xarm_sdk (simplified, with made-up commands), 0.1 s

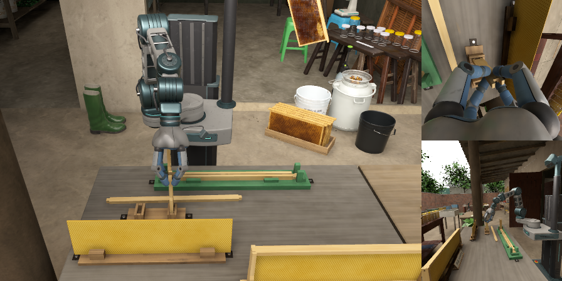R 614 19 148, 44 4 -90, 70 -63 32, 13, tips 0 -16 156, 16 0 156, 0 16 156, -17 0 156. Base. Camera 1444 183 833, -84 -5 -54, -7 100 2
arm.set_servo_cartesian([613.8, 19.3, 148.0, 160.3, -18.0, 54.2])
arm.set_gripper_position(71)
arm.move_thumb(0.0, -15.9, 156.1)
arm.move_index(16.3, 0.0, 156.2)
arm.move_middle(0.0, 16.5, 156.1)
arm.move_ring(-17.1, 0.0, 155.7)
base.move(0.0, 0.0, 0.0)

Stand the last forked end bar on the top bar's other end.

arm.set_servo_cartesian([613.7, 19.2, 164.3, 160.4, -17.9, 54.2])
arm.set_gripper_position(0)
arm.move_thumb(0.0, -4.7, 150.2)
arm.move_index(-2.1, 0.0, 146.2)
arm.move_middle(0.0, -2.4, 145.3)
arm.move_ring(1.4, 0.0, 145.5)
